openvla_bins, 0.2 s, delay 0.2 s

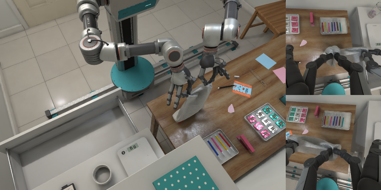R 209 -7 948, 38 72 58, -73 62 -29, 0, tips 0 -10 145, 23 100 132, 0 7 145, -23 99 132. L 314 -63 965, 8 86 50, -93 24 -26, 1, tips 0 11 145, 23 -100 131, 0 -8 145, -23 -100 131. Base. Camera 1857, 1 -49 -87

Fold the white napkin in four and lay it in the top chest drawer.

133 140 133 125 130 128 0 128 128 128 128 128 128 128 128 128 128 128 128 132 140 132 126 129 128 0 128 128 128 128 128 128 128 128 128 128 128 128 128 128 128
